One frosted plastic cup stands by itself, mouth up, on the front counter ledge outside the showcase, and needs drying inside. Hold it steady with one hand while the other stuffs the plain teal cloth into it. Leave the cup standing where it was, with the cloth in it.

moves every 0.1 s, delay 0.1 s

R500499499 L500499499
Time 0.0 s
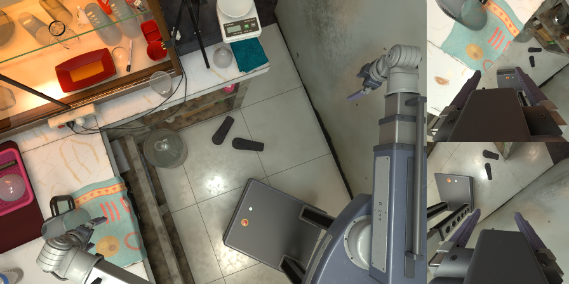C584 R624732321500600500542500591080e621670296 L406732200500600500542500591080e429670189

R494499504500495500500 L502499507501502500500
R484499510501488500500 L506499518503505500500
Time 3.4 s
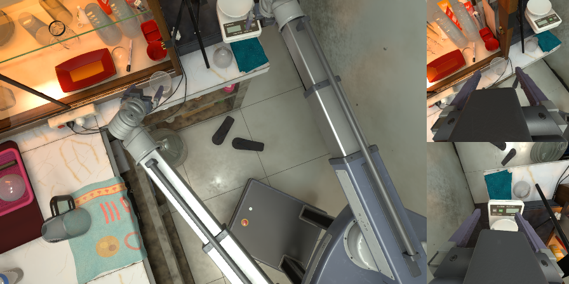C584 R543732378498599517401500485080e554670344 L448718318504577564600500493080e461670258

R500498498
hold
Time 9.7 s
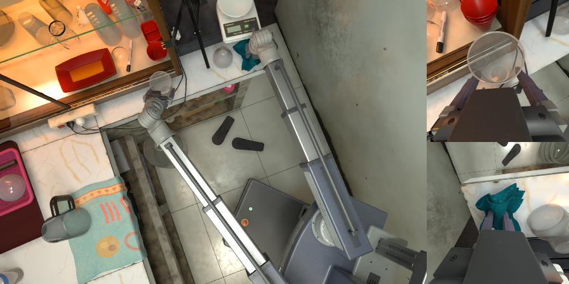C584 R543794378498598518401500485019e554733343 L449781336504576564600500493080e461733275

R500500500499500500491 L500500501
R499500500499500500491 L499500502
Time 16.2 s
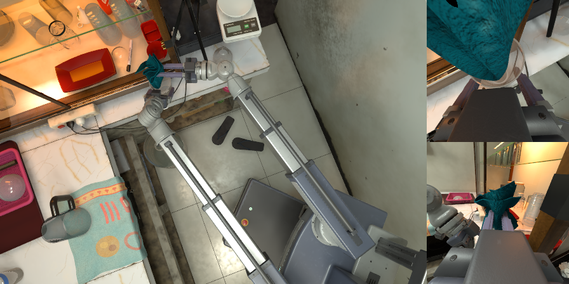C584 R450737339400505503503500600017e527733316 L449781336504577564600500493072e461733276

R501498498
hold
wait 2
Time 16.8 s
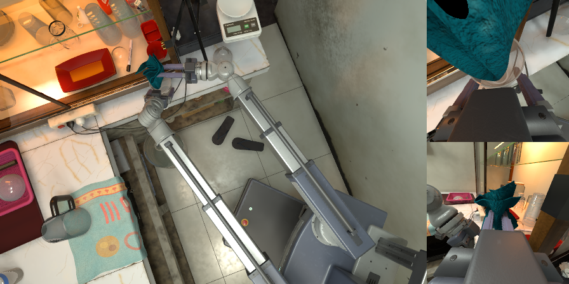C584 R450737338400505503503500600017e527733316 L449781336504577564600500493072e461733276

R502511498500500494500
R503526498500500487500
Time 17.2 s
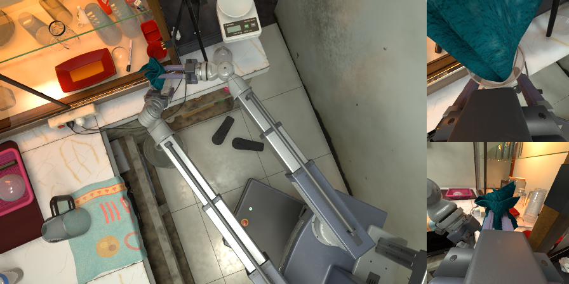C584 R451743338401516503503500600017e526733316 L449781336504577564600500493072e461733276

R497535497500500482500
R495532496500500483500
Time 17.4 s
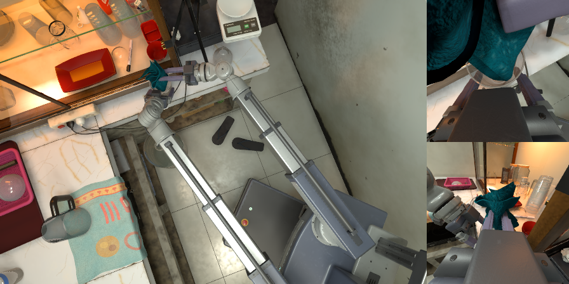C584 R450753338405531503503500600017e524733316 L449781336504577564600500493072e461733276

R494528496499500485500
R493526496499500486500
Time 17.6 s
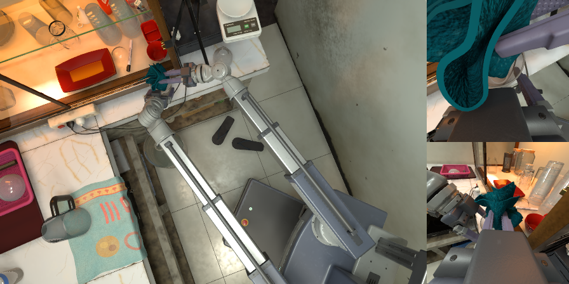C584 R449758338408539502503500600017e521733316 L449781336504577564600500493072e461733276

R492523497500500487500
R492520498500500489500
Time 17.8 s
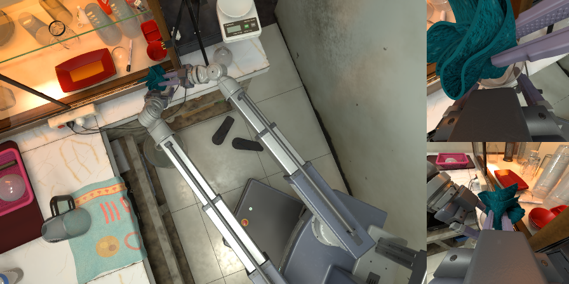C584 R447763337412548502503501600017e517733316 L449781336504577564600500493072e461733276

R495512499500500493500
hold
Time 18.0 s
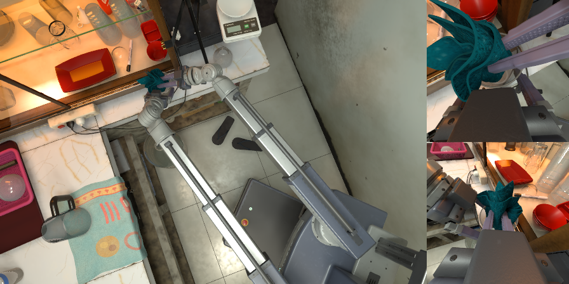C584 R446767337416554502503500600017e514733316 L449781336505577564600500493072e460733276

hold
hold
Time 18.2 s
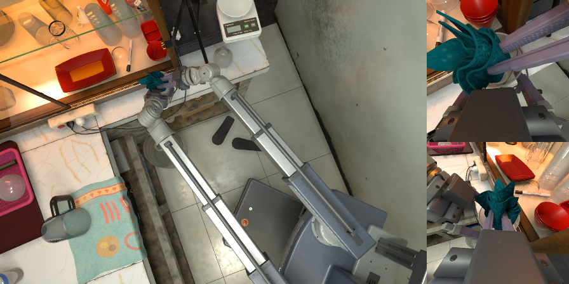C584 R446768337416555502503500600017e514733316 L449781336505577564600500493072e460733276

R499498500
hold
R500498499
R502496497500500501500
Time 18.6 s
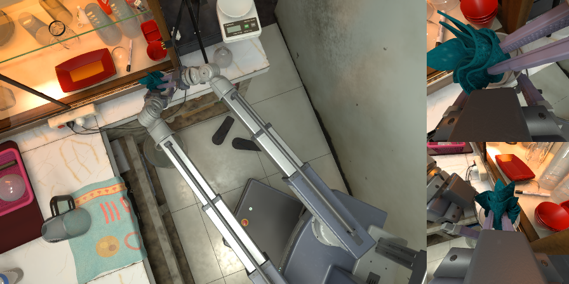C584 R446768337416555502503500600017e514733316 L449781336505577564600500493072e460733276

R505494496501500502510
R506492496501500503500
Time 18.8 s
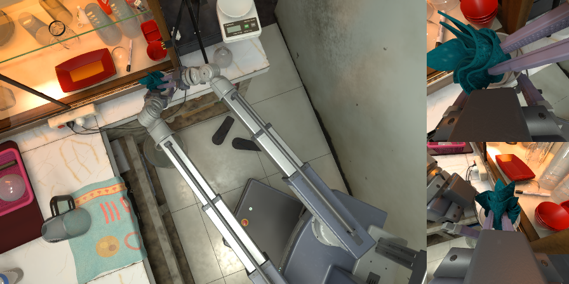C584 R446767337416554502503500600017e515733315 L449781336505577564600500493072e460733276

R506491496500500504517
R507488496500500505500 L500498498
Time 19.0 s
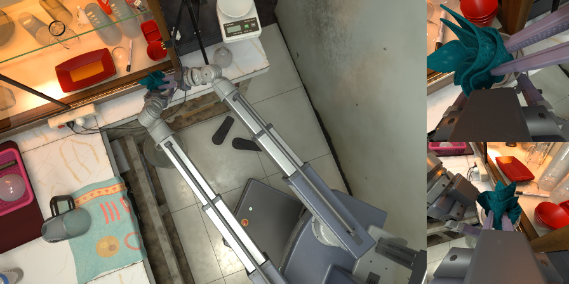C584 R448766336415552502503500600017e517733315 L449781336505577564600500493072e461733276

R511486497500500506517
R516483499500500508500
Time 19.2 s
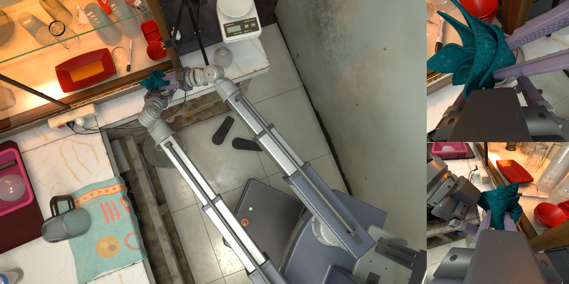C584 R449764335413549502503500600035e520733314 L449781336505577564600500493072e461733276

R520480500500500509497
R524476501500500511500
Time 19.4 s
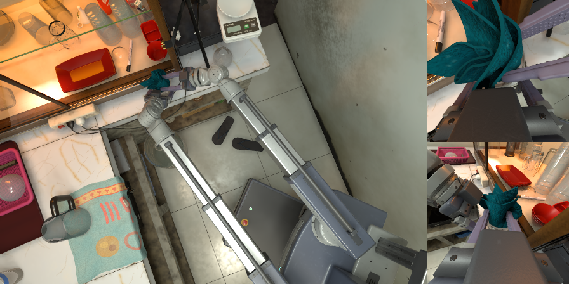C584 R453761336410544502503500600039e525733314 L449781336504577564600500493072e461733276

R522472502500500513500
R507469502501500514497
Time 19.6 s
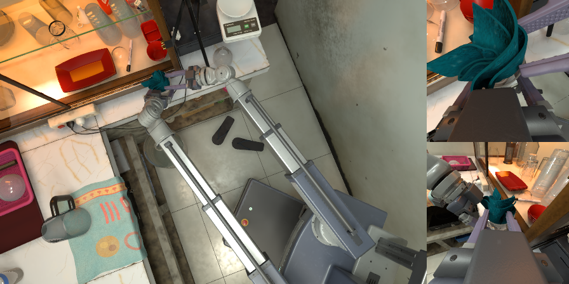C584 R459755336406534502503501600036e531733314 L448781336504577564600500493072e460733276

R492470501501500513497
R489480500500500509497
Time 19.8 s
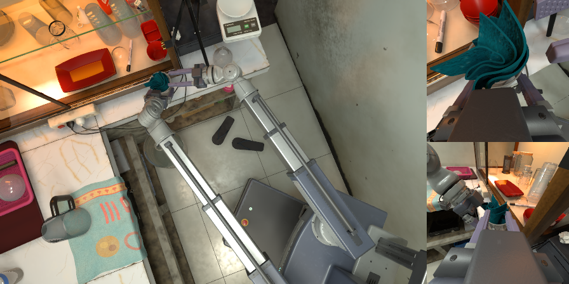C584 R458750337404527503503500600033e532733314 L449781336504577564600500493072e460733276

R495490499500500504497
R500496498500500501497
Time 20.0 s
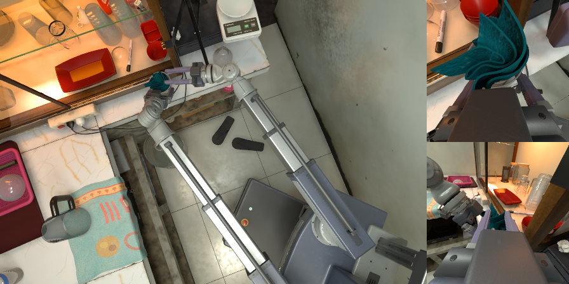C584 R456747337403522503503500600030e531733315 L448781336504577564600500493072e460733276

R501498498500500500497
R500498498500500500497
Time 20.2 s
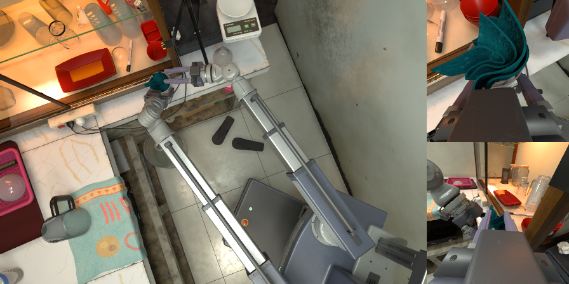C584 R456747337402522503503500600027e531733314 L449781336504577564600500493072e460733276

R500498498500500500497
R500498498500500500497
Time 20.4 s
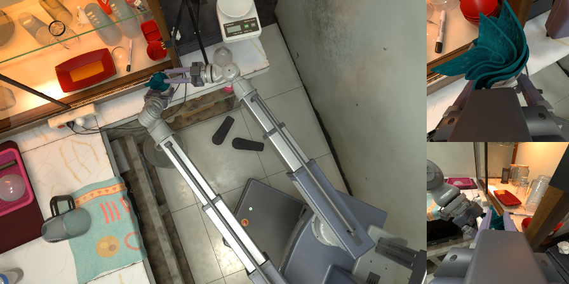C584 R456747337402522503503500600024e531733314 L448781336504577564600500493072e460733276

R493498498500500500497
R477498497501500500497
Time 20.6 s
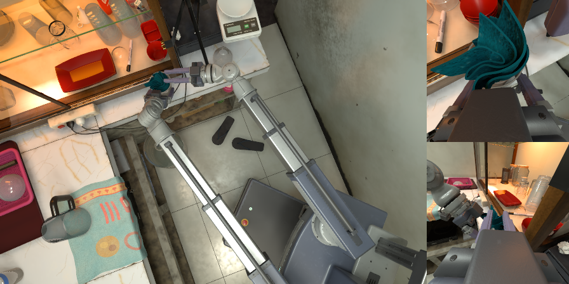C584 R456747337402522503503501600021e530733314 L448781336504577564600500493072e460733276

R469504497501500497497
R474516498500500491497
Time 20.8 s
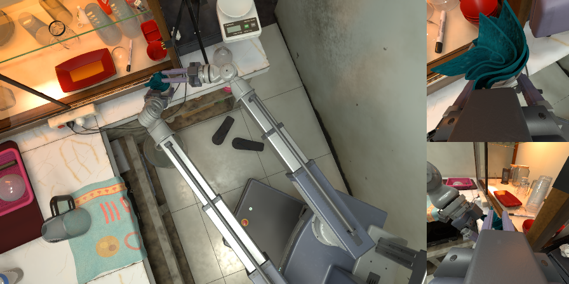C584 R450747337402522503503500600018e524733315 L449781336504577564600500493072e460733276

R485525498499500487497
R493527499500500486497
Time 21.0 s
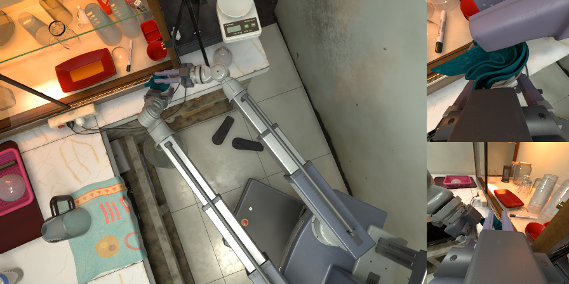C584 R445753337405531502503500600015e520733315 L448781336504577564600500493072e460733276

R497525499500500487500
R499522499500500488500
